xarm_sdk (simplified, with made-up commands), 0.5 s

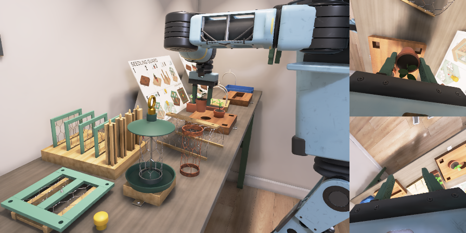R 332 -287 1122, 0 -1 -100, -1 100 -1, 66. L 458 75 960, 0 0 -100, 96 28 0, 51. Base. Camera -148 881 1225, 65 -69 -32, -72 -69 4
right.set_servo_cartesian([331.6, -286.7, 1121.8, -179.5, 0.1, -179.3])
right.set_gripper_position(511)
left.set_servo_cartesian([458.3, 74.8, 960.5, 180.0, 0.2, 106.5])
left.set_gripper_position(396)
base.move(0.0, 0.0, 0.0)

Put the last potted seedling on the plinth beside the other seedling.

right.set_servo_cartesian([329.9, -290.1, 1121.5, -179.7, 0.3, -179.3])
left.set_servo_cartesian([456.9, 72.0, 962.2, 180.0, 0.2, 106.7])
left.set_gripper_position(375)
base.move(-18.3, -27.4, 3.6)
